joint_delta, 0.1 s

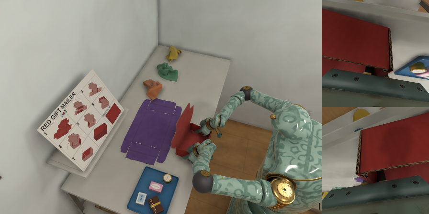R joints 87 32 -89 111 71 -99 112, 572 -108 40, 55 -1 -84, -1 100 -1, 9. L joints 113 25 -120 111 74 -77 124, 565 102 39, 54 1 -84, -2 100 0, 9. Torso joints 216. Base. Camera 347 818 1296, 32 -59 -74, -88 -47 0

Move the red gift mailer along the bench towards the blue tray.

R501493500488503499496492 L499498502485506503492491
